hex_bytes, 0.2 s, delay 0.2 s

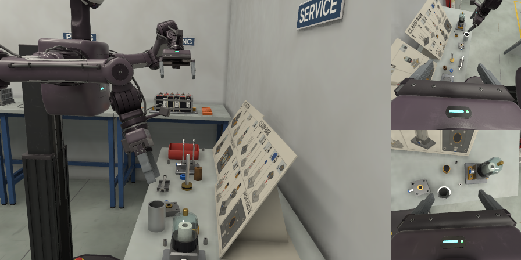R -97 301 747, 38 89 -24, 2 -27 -96, 110. L -64 71 1218, 12 66 -74, -99 1 -16, 110. Base. Camera 462, 1 23 97, 100 -4 0

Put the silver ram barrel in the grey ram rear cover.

8017F280C800800800000800800800800800800000800800800
